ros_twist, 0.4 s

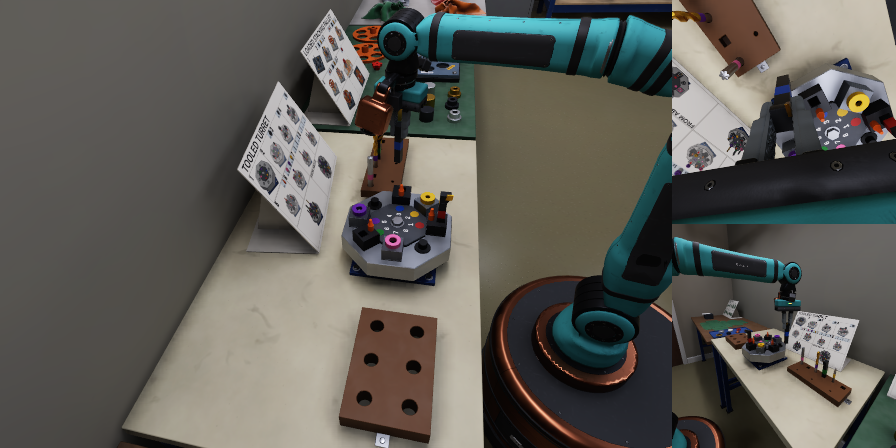R 609 -162 1039, 0 -1 -100, -94 34 0, 17. Camera 557 710 1573, 19 -70 -69, -98 -19 -7

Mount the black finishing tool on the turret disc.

twist: {linear: {x: -0.031, y: 0.122, z: -0.050}, angular: {x: 0.00, y: 0.00, z: 0.53}}
gripper: {position: 0.007}
